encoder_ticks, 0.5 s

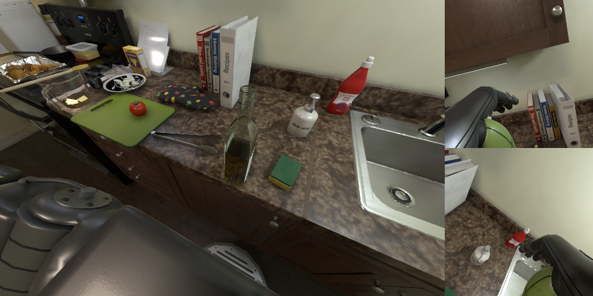R joints 155 13 -103 56 -64 101 -138, 418 -76 471, 0 0 -100, 100 0 0, 96, tips 15 -12 123, 21 106 124, 4 106 125, -13 107 122, -28 104 102. L joints 35 108 26 92 111 -80 33, 329 442 447, 52 -33 -79, -85 -26 -45, 96, tips 15 12 123, 21 -106 124, 4 -106 125, -13 -107 122, -28 -104 102. Torso joints 355. Head 26 49. Camera 89 37 406, 59 29 -76, 44 -90 0
3817,2200,879,2688,1323,3194,483,96,15,-12,123,21,106,124,4,106,125,-13,107,122,-28,104,102,2443,3273,2347,3090,3307,1141,2418,96,15,12,123,21,-106,124,4,-106,125,-13,-107,122,-28,-104,102,355,2345,2607

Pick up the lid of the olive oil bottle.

3817,2200,879,2687,1323,3194,482,96,15,-12,123,21,106,124,4,106,125,-13,107,122,-28,104,102,2653,3113,2073,3166,3287,1169,2345,96,15,12,123,21,-106,124,4,-106,125,-13,-107,122,-28,-104,102,355,2345,2607
